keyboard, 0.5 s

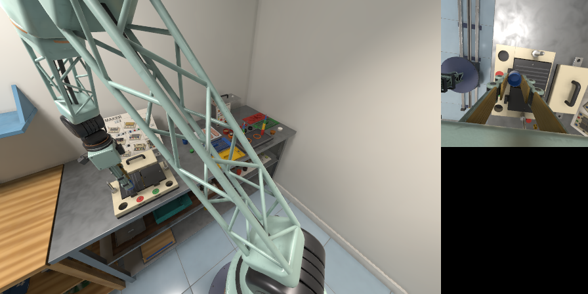R -464 596 445, 0 100 2, -56 -1 83, 38. Base. Camera 743, 0 64 76, 100 0 0

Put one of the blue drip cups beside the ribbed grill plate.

> a20 f34 s66 x3
